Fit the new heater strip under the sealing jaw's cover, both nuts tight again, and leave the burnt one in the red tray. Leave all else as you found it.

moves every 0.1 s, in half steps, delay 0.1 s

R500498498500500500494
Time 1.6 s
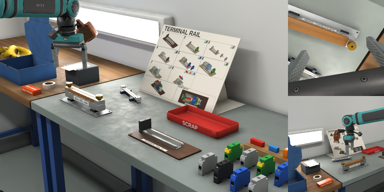C519 R429622696500600500405500532110

R505500492500514500500
R515504481500536500489
R530510466500570500500
R543514453500600500489
R554518442500624500500
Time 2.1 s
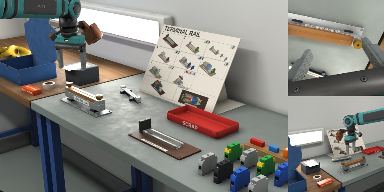C519 R431623693500600500414500551084

R558518436500636500489
R559520432500640500500
R561520432498642498489
R561520432498644498500
R563520431498644498490
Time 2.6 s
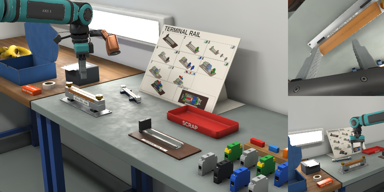C519 R443627681499600500489500599060

R562520434500642500500
R560520436500638500495
R552518442498620500500
R541514453498596500500
R528506468498564498500
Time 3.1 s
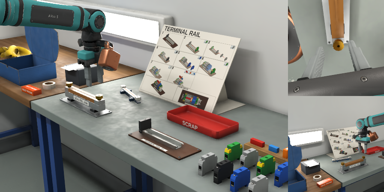C519 R455632669499600501572500569045

R513502483498536498500
hold
hold
hold
hold
hold
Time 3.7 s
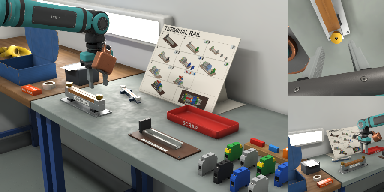C519 R457633666500600499586500552045

hold
R498496496
hold
hold
R498496498
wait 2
R498508502502506500497
R498522504502514500500
R497542508502520500500
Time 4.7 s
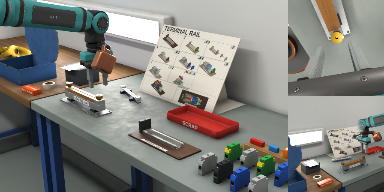C519 R457632666500600500586500551045

R497556508500522500495
R496558506500518500500
R498550502
R498532500
hold
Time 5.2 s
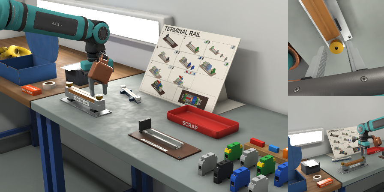C519 R457642667500600500591500540037

hold
R498500498500500500462
hold
hold
hold
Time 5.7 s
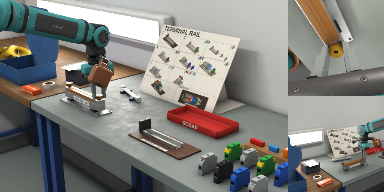C519 R457644667500600500592500540025

R498498498500492500500
R498498498500454500500
R498498498500408500500
R498498498500370500500
R498498498500354500500
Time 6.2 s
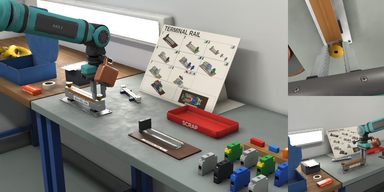C519 R457644667500600500578500563025

R498498498500348500500
R498498498500346500500
R498498500500346500500
R498498500502346500500
R498498500502346500500
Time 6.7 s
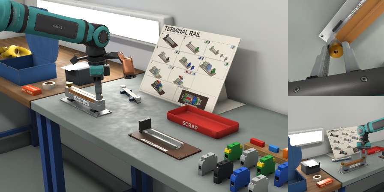C519 R457644667500600500486500599025

R498498500502346500500
R498498500502346500500
R498498500502346500500
R498498500502346500500
R498498500502346500500
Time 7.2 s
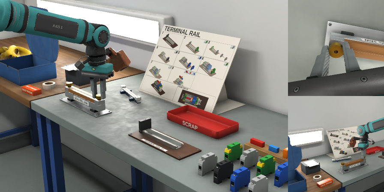C519 R457644667500600500407500537025

R498498502502346500500
R496498502502346500500
R496498502502346500500
R496498502502346500500
R496498500502346500500
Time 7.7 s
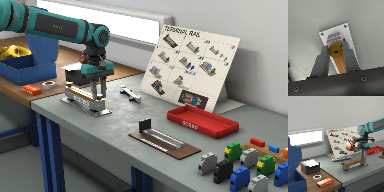C519 R457644667500600500421500439025

R496498500502346500500
R496498500500346500500
R496498500500346500500
R496498500500354500500
R494498500500370500500
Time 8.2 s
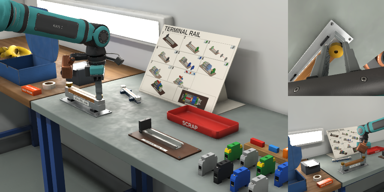C519 R457644667500600500514500401025

R496498500500408500500
hold
R496498498500478500500
hold
hold
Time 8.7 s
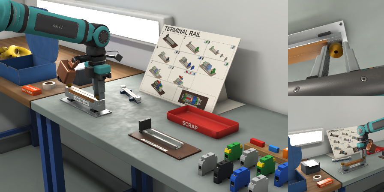C519 R457644667500600500560500420025

hold
R498498498
hold
hold
hold
R498498498500500500500
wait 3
R498498498500500500511
hold
hold
R498498500500528500500
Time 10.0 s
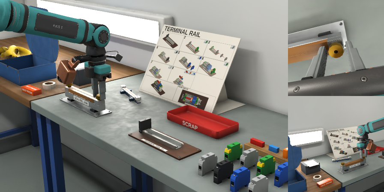C519 R457644667500600500560500420036

R496498500500568500500
R496498500500610500500
R496498498500634500500
R498498498500646500500
R498498498502652500500
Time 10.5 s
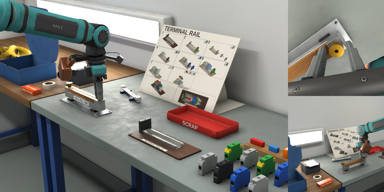C519 R457644667500600500519500402036

R498498498502654500500
R498498498502654500500
R498498498500654500500
R500498498500654500500
R500498498500654500500
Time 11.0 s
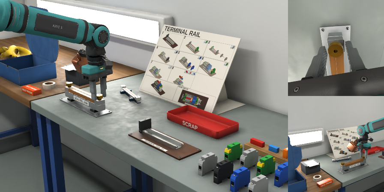C519 R457644667500600500425500434036

R498498498500654500500
R498498500500654500500
R498498500500654500500
R498498500500654498500
R498498498500654498500
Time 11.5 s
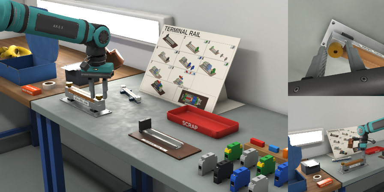C519 R457644667499600500405499532036

R498498498500654498500
R498498498500654500500
R498498498500654500500
R498498498500654500500
R498498498500654500500
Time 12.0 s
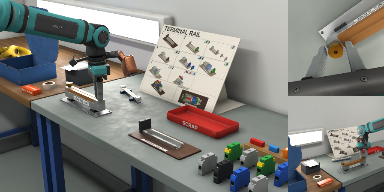C519 R457644667500600501480499598036

R500498500500654500500
R500498500498654502500
R500498500498654502500
R498498498498644502500
R498498498500622500500
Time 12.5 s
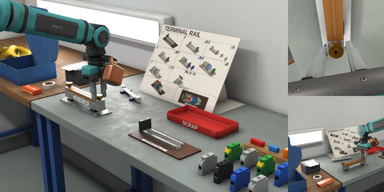C519 R457645667500600500575500566036

R498496498500590500500
R498498498500554500500
hold
hold
R498498500500502500464
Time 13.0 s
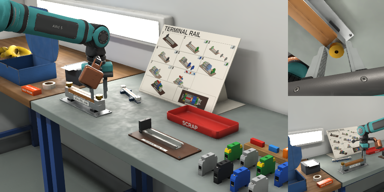C519 R457645667500600500599500512036

hold
hold
hold
R498496498500478500500
R498496498500434500500
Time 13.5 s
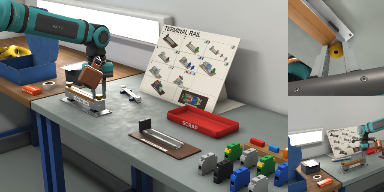C519 R457645667500600500599500511025

R498496498500390500500
R498496498500362500500
R498496498500352500500
R498496498500348500500
R498496500500346500500
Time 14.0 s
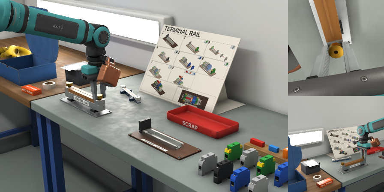C519 R457645667500600500572500570025

R498496500502346500500
R498496500502346500500
R498496500502346500500
R498496500502346500500
R498496500502346500500
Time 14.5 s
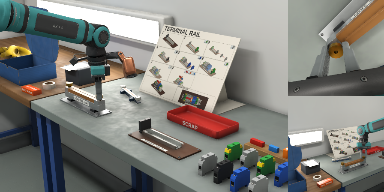C519 R457645667500600500476500597025

R498496500502346500500
R498496500502346500500
R498496500502346500500
R498496500502346500500
R498496500502346500500
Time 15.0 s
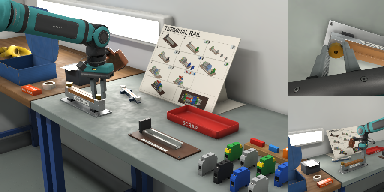C519 R457644667500600500404500528025

R496496500502346500500
R496496500502346500500
R496496500502346500500
R496496500500346500500
R496496500500346500500
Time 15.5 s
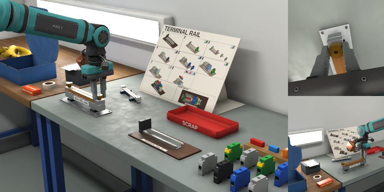C519 R457644667500600500428500431025

R496496500500346500500
R496496500500346500500
R496496500500356500500
R496496500500378500500
R496496500500410500500
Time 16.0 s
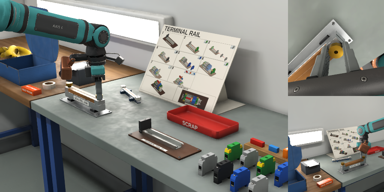C519 R457644667500600500523500403025

R496496500500446500500
hold
hold
hold
hold
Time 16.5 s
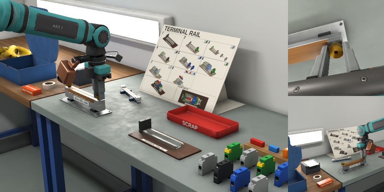C519 R457644667500600500560500420025

hold
R498498498500500500500
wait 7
R498498498500500500511
hold
hold
hold
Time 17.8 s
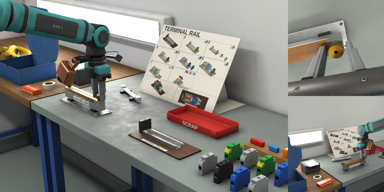C519 R457644667500600500560500420036

R498498500500508500500
R498496500500544500500
R496496500500584500500
R498496498500620500500
R498496498500640500500
R498496498502650500500
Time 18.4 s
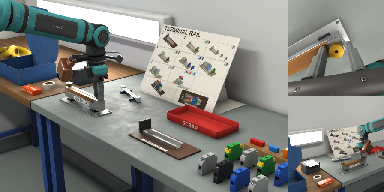C519 R457644667500600500530500405036

R498498498502654500500
R498498498502654500500
R498498498500654500500
R498498500500654500500
R498498500500654500500
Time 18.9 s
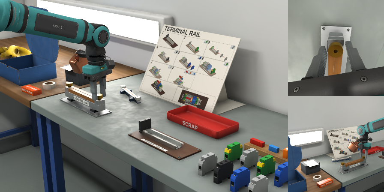C519 R457644667500600500434500425036

R498498500500654500500
R498498498500654500500
R498498498500654500500
R498496498500654500500
R500496498500654498500
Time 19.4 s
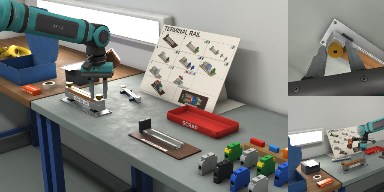C519 R457644667499600500402499520036

R500496498500654498500
R500498498500654498500
R498498500500654500500
R498498500500654500500
R498498500500654500500
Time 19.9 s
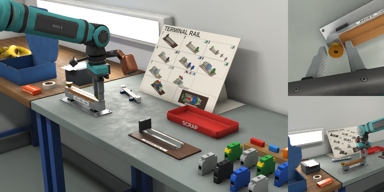C519 R457644667500600500468500595036

R498498498500654500500
R498498498500654500500
R498498498500654502500
R498498498498652502500
R498498498498634502500
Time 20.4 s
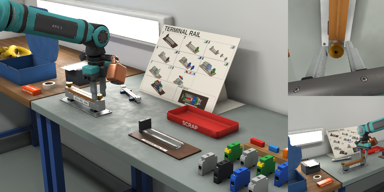C519 R457644667500600501566499575036

R498498500498612500500
R500498500500574500500
R500498500500542500500
hold
R498498498500504500464
